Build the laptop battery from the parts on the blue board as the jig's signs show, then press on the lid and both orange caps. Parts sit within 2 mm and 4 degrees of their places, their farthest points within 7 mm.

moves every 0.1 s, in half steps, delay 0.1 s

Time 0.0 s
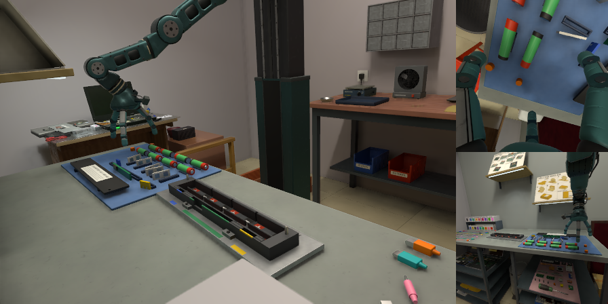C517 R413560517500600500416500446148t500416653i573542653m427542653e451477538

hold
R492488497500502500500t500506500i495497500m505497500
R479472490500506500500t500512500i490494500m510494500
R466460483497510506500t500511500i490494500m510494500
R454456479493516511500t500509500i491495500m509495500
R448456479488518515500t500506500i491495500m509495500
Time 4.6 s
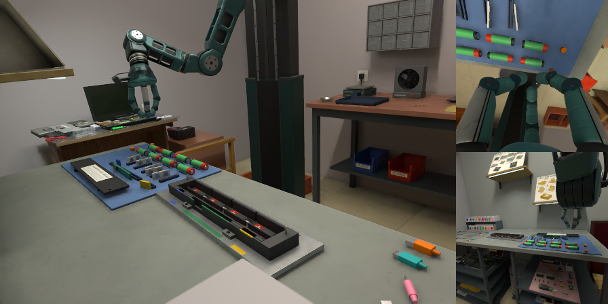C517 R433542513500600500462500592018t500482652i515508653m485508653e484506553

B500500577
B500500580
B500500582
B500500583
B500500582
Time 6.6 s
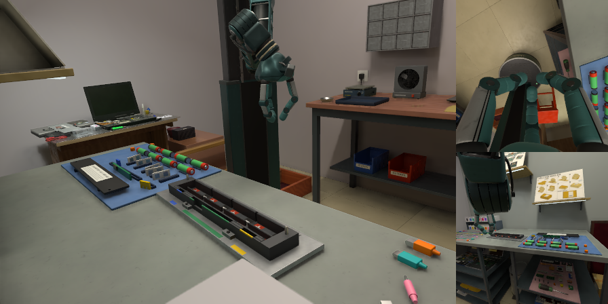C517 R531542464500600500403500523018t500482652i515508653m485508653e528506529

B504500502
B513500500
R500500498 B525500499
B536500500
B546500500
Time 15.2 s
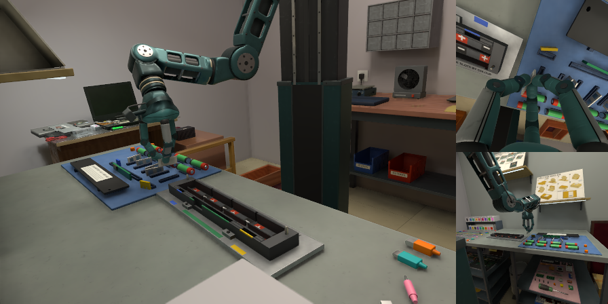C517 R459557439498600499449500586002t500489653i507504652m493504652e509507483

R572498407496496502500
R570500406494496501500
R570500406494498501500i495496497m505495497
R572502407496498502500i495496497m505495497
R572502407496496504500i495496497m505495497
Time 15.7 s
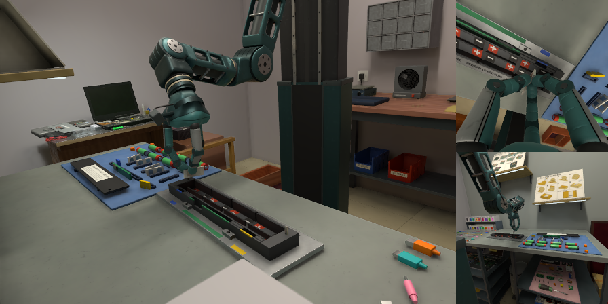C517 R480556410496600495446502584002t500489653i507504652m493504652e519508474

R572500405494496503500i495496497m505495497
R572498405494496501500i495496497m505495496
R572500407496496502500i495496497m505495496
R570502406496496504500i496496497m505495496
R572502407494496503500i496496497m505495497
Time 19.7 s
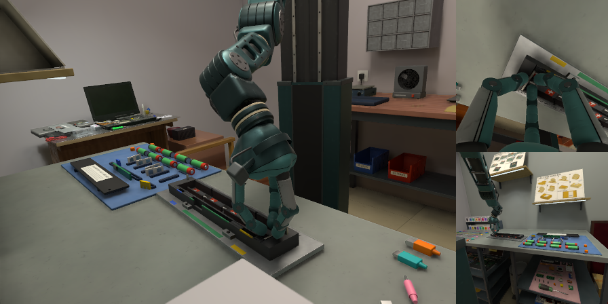C517 R513565363505600498443505582011t500484653i511507652m489506652e521486438

R500498500
R500496500
R500492500
R500490502
R500492502
R500494500
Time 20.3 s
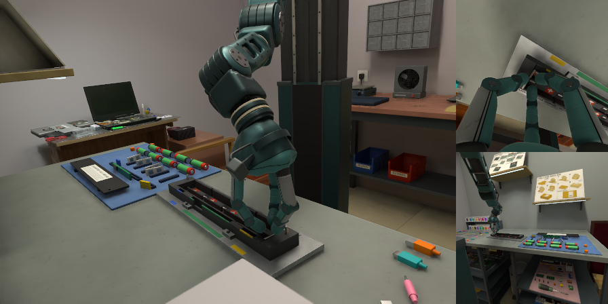C517 R513564363505600498443505582013t500485652i513507652m487507652e521487438

hold
R500498500
hold
hold
hold
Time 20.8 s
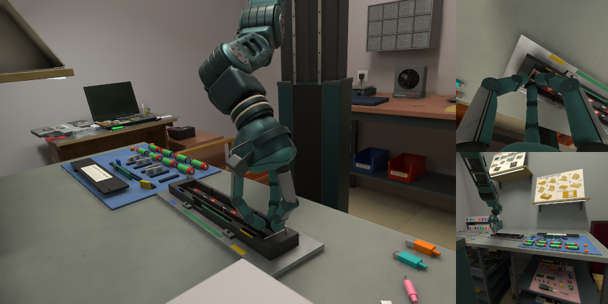C517 R513563363505600498443505582013t500485652i513507652m487507652e521488439

R503532530
R504566563
R504578577
R509602595t500501501
R498502496500500500500t500502500i498499499m501499500
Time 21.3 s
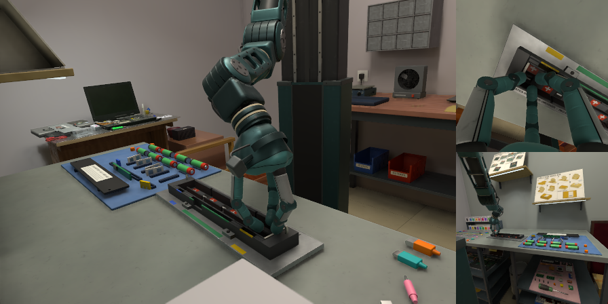C517 R512567370504599488444512582018t500475654i513507652m489506651e523497450

R499504486504500500500t500516494i488493493m509495495
Rt500523490i480489487m517490489
Rt500524488i479488485m519489486
Rt500518491i484491489m516491489
hold
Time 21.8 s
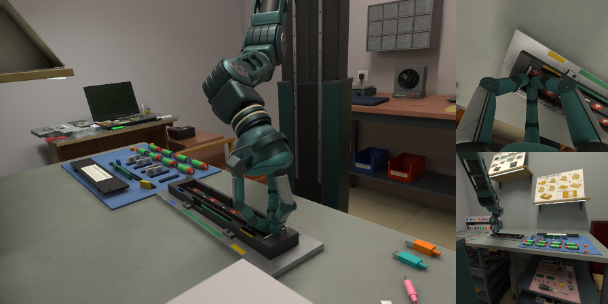C517 R513567367505599489444512582001t500486650i505503648m494503648e523497449

R495502512m515492489
R495504508i486492489m514492489
R497504506
R497502506m513492489
R497502506i487492489
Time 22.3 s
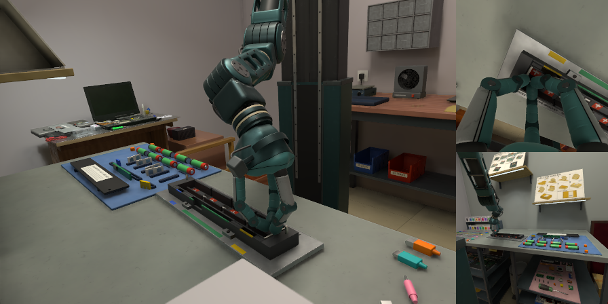C517 R513567367504599489444511582000t500487650i505503648m494503648e523496448

R497502506m512493490
R496502504t500512493i488493490
R498502504m511493490
R498502504i489494490
R498500504t500510494i490494491m510494491
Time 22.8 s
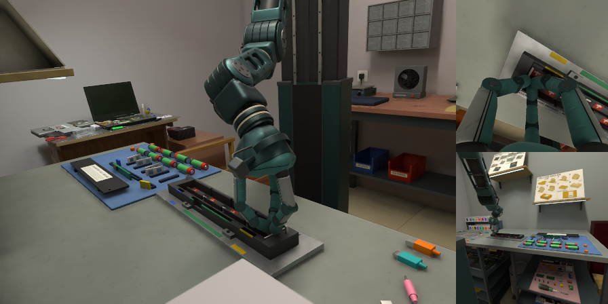C517 R514567366504599490444511582000t500489649i505503647m494503647e523495447

R496498504t500510494
R496492504t500512492i488493489m512493489
R496486504502500500500t500514491i486492488m514492488
R498480502504500502500t500509495i489493491m511494491
R502478498508498503500t500502499i496498497m504498497
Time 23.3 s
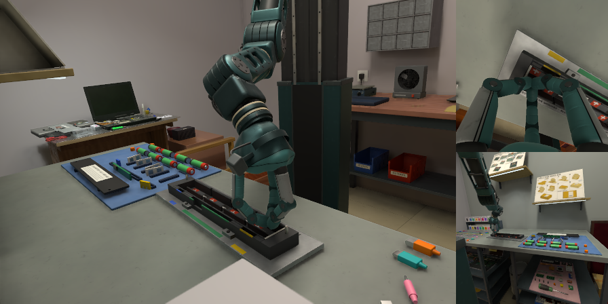C517 R513565367504599491444510582000t500492647i506503645m494503645e523495447

R504478496512500505500t500492506i513508508m487508508
R502482496512500505500
R500486498510500505500t500494504
R500492500506500503500i504502502m496502502
Ri499500500
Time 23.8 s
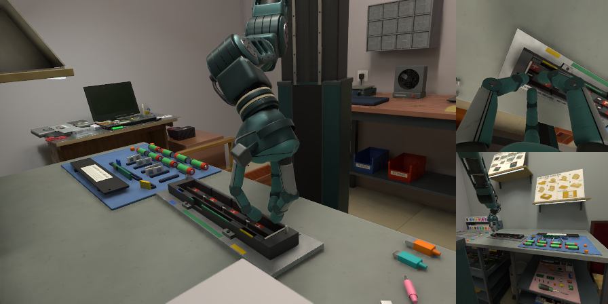C517 R513560366500600500444500583021t500485653i518510653m482511653e524492443

R498500502m502499500
Ri498499500
R498500502t500495500i503501500m499501500
R491498513
R479494530i502501500
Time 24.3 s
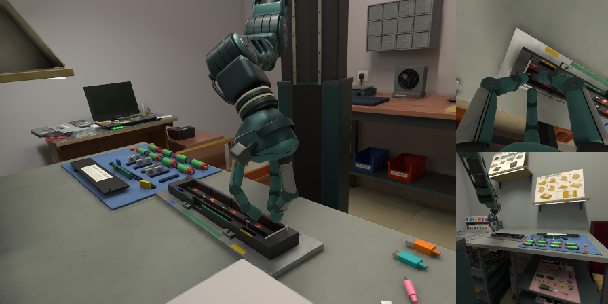C517 R512560368500600500443500582024t500481653i518510652m482510653e524493444

R460492556
R444492581m501500500
R432496594502502500500
R428498599
R428500601i499500500
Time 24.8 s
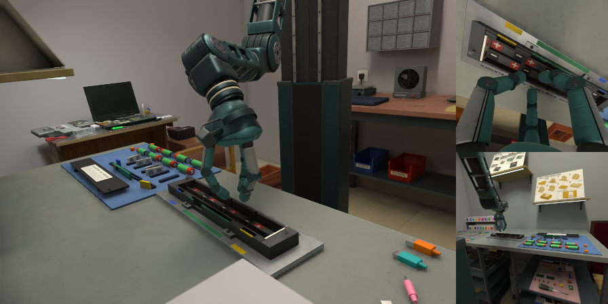C517 R497558390500600500444500583025t500480653i519511652m482511653e521503461

R428500601
R427500603
R428500601
R428500601
R428500601
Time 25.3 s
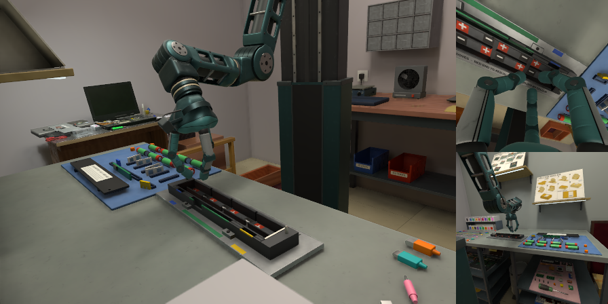C517 R477558418500600500444500583025t500480653i518510652m482510653e517508476

R426500599
R426500599
R428500601
R428500601
R426500601
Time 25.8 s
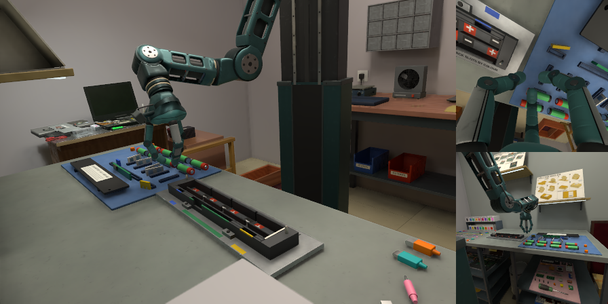C517 R459558444500600500444500583025t500480653i518510652m482510653e511507483

R426500601
R428504601
R428510601
R432518594
R439524586
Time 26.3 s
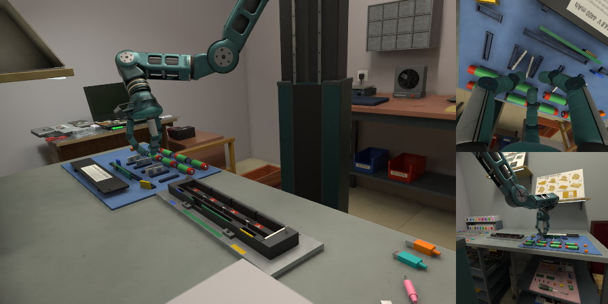C517 R439560472500600500444500583025t500480653i518510652m482510653e497501492

R453524564
R472520539
R488512517
R498504504
hold
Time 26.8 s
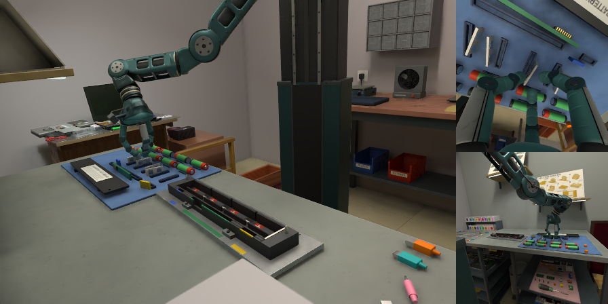C517 R431565485500600500444500583025t500480653i518510652m482510653e485493498

hold
hold
hold
R500500498
hold
R500500498
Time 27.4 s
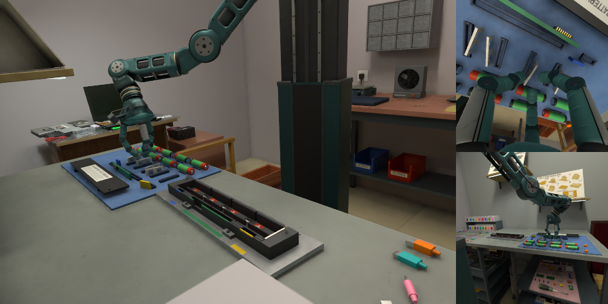C517 R431565484500600501444499583025t500480653i518510652m482510653e486493498

hold
hold
R498512500498502500500t500503500i498499500m503498500
R498522502t500505500i496498500m505497500
R498522502t500505500i496498500
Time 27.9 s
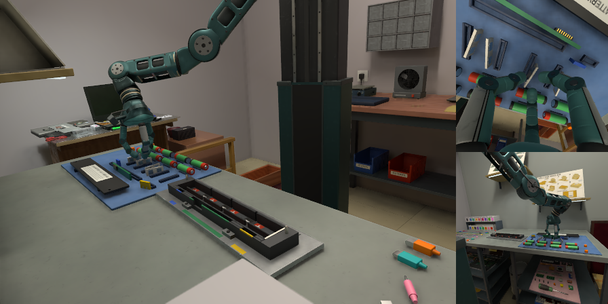C517 R430567484500600500445500583022t500481653i517510652m483510653e485493498

R500516500t500505500i496497500m505497500
R500508500t500505500i496497500m505497500
R500504500t500505500i496497500m505497500
Rt500506500i495497500m505497500
Rt500501500i495497500m503498500
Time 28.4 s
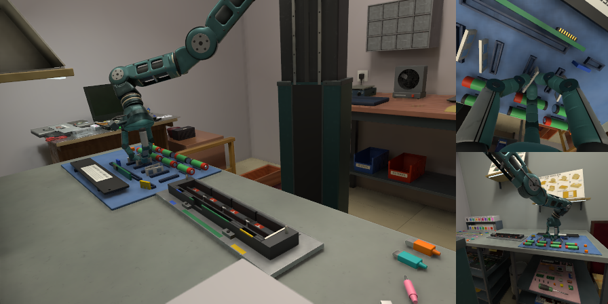C517 R430570484500600500445500584008t500488653i512507653m490506653e483491498

Rt500500499i495497499m501500499
Ri494496499
R500498500t500506498i496498498m505497498
R500484500t500510496i494497496m509494495
R502470496m509494496
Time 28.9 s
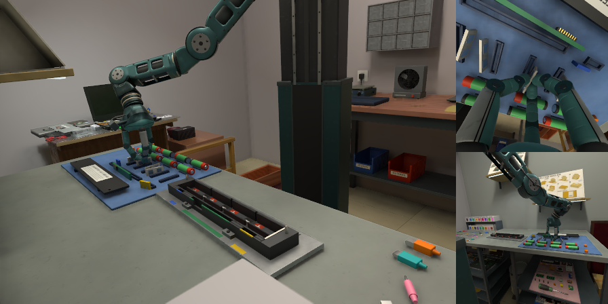C517 R430569484500600500445500583003t500488653i508504653m491505653e483491498

R512458485m507495496
R523454470m507495496
R540458444500500504500m506495496
R556466421499500506500
R568478406498498502500m506495496
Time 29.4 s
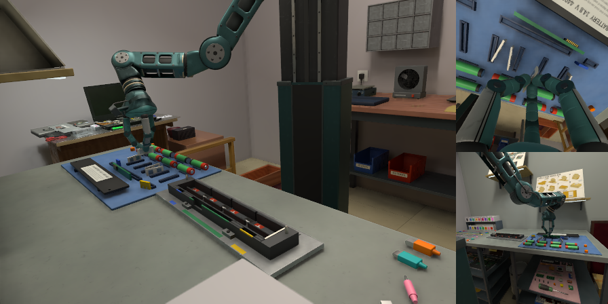C517 R437558475497600500445499584002t500489653i508504652m493504653e492498495

R572490401496498496500i495496497m506495497
R572498401i495496497m506495497
R572500401i495496497m506495497
R572500399498500500500i495496497m506494496
R572500399496500502500i495496497m506494496
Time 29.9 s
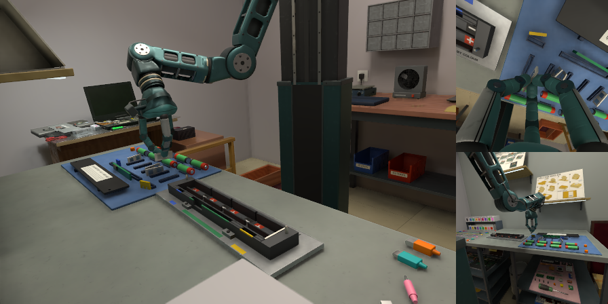C517 R456556448499600499444500583002t500489653i508504652m493504653e507506486

R572500401i495496497m506494496
R572500401496500502500i495496497m505494496
R570500400496498502500i496496497m505494496
R570500400i493496496m508496495
R570500400496498502500
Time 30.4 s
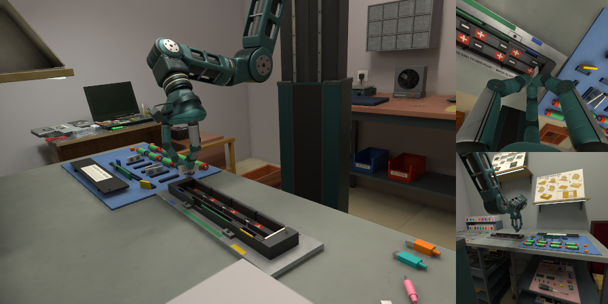C517 R478556417497600496444501583002t500489653i508504652m493504653e519508477

R570500400
R572502401494500501500
R572504401494500501500
R568508406494498503500
R561512416493498505500
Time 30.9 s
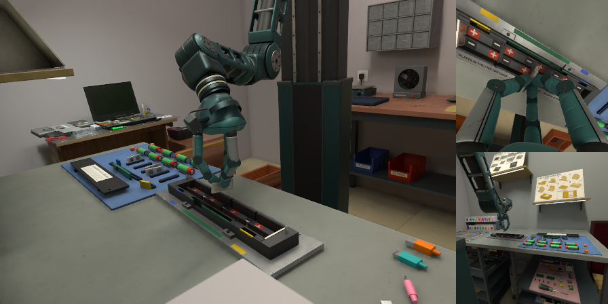C517 R496557392495600493443503582002t500489653i507504652m493504652e522506467

R544514440491498505500
R525514466492496503500
R510514485494498501500
R500510496
hold
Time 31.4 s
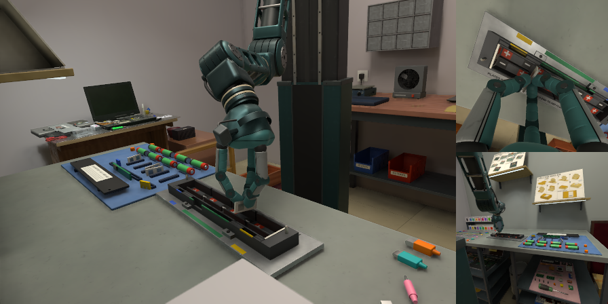C517 R504561380492599488441505581002t500489653i507504652m493504652e526504461

hold
hold
R500504502
R500506504500498498500
R500508504
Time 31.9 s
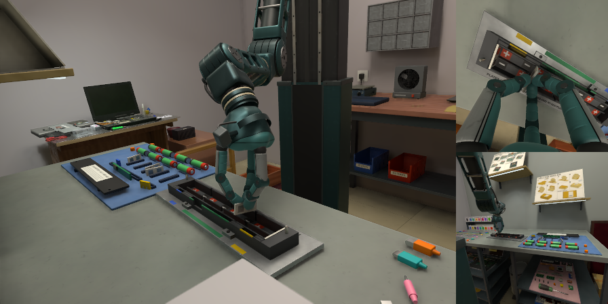C517 R504562380492599488441505580002t500489653i507504652m493504652e525505461

R500510502
R502510502
R502506502
R500506500505500494500
R498506498509500487500
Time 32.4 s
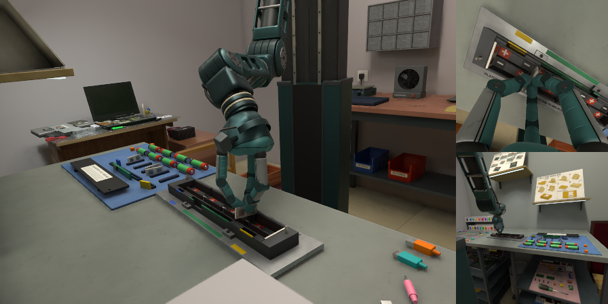C517 R504564380494599489441506580002t500489653i507504652m493504652e525504461

R494504495512500485500
R494502495511500487500
R496500498507500491500
hold
hold
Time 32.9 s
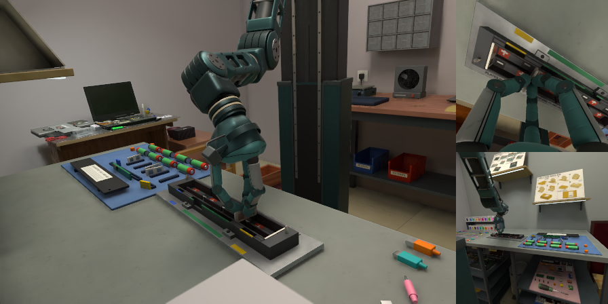C517 R503565380505600496441506581002t500489653i507504652m493504652e520500455

hold
hold
R500508500t500506497i495497497m506497497
R500514500t500502499i498499499m502499499
R500510500t500499500i501500500m499500500
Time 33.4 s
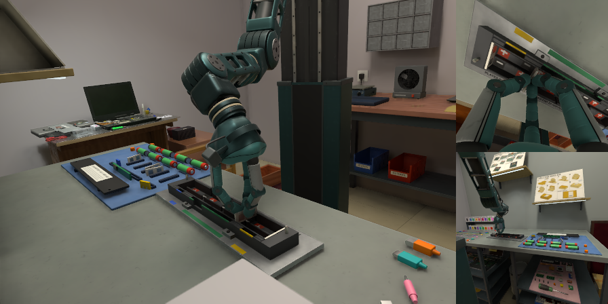C517 R504566380504600496441505581002t500488653i507504652m493504652e520500455

Rt500499500i501501500m499501500
R500500502t500499500i502501500m498501500
Rt500498500i503501500m498501500
Rt500496499i504502500m496502500
hold
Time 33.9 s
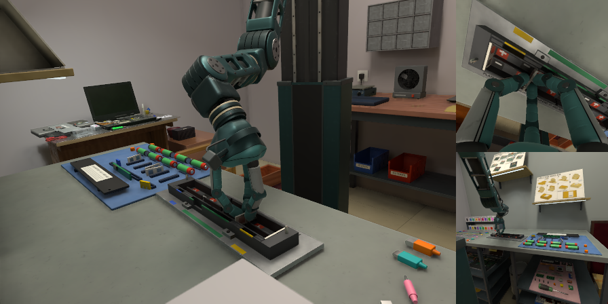C517 R503566380504600496441506581008t500485654i510506652m491505653e520500455

Rt500499499m497502500
Rt500501500
R500498500t500501500i502501500m498501500
R500490500m498501500
R500482500
R494476503498492502500
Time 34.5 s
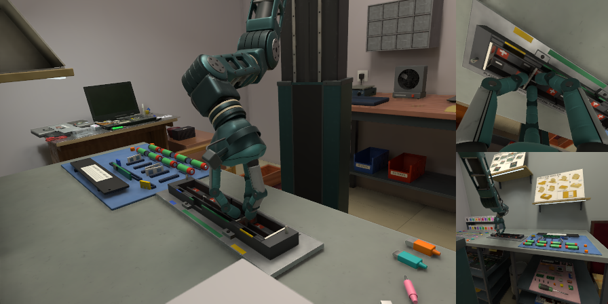C517 R503565380504600496441506581014t500484653i513508652m487508653e520500455

R487472507498482502500
R475472512494464503500
R460476516491448507500
R448486521491438511500
R440494522489434513500
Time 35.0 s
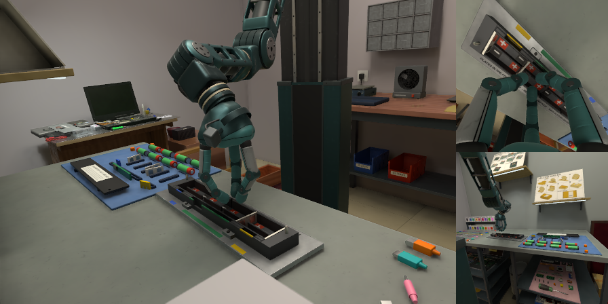C517 R498559383502600492422506562016t500484653i514508652m486508653e517499455

R435498524490434515500
R431500525492434519500
R427500527492432521500
R425500529494432523500
R420498532497434526500
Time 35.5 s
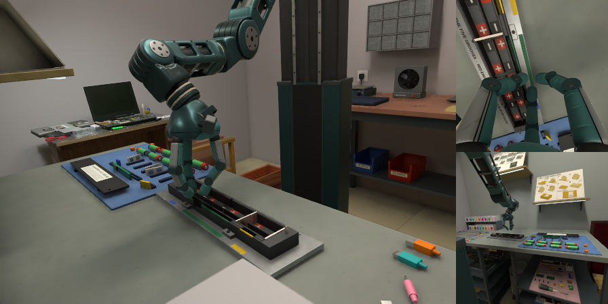C517 R479558389494598482400495504016t500484653i514508652m486508653e506492452

R420498538501436528500
R421500546505436529500
R422500553507434529500
R426500561511436527500
R430500573518436526500
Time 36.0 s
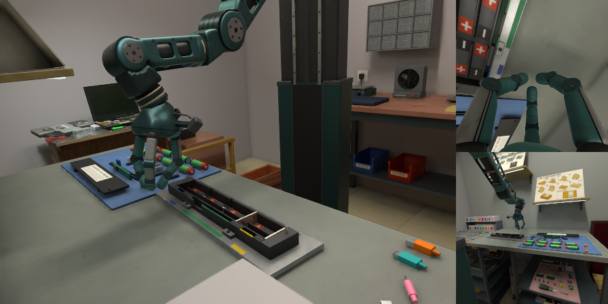C517 R455558403482595476426470440016t500484653i514508652m486508653e498488454

R437500584522436522500
R447500591524436516500
R462500599525436511500
R475500606527436507500
R491502612528436501500
